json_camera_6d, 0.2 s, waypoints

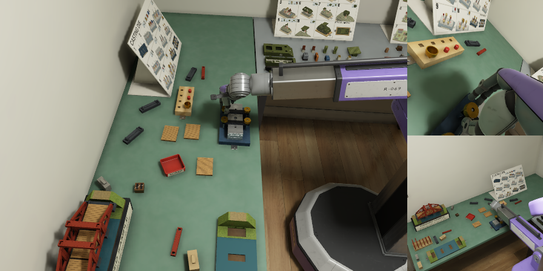R 84 -112 1300, -1 66 75, -18 -74 65, 31, tips 15 24 122, 24 70 123, 6 71 123, -9 30 75, -18 31 65. Base. Camera 975, 2 -66 -75
{"arm": {"position": [0.084, -0.112, 1.300], "rotation": [-0.983, 0.129, -0.127, -0.181, -0.738, 0.650], "gripper": 0.031, "thumb": [0.015, 0.024, 0.122], "index": [0.024, 0.070, 0.123], "middle": [0.006, 0.071, 0.123], "ring": [-0.009, 0.030, 0.075], "little": [-0.018, 0.031, 0.065]}, "base": [0.000, 0.000, 0.000]}

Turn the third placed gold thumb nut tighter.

{"arm": {"position": [0.084, -0.113, 1.299], "rotation": [-0.955, 0.212, -0.209, -0.297, -0.722, 0.625], "gripper": 0.028, "thumb": [0.015, 0.027, 0.122], "index": [0.024, 0.068, 0.123], "middle": [0.006, 0.068, 0.123], "ring": [-0.009, 0.031, 0.077], "little": [-0.018, 0.033, 0.071]}, "base": [0.000, 0.000, 0.000]}
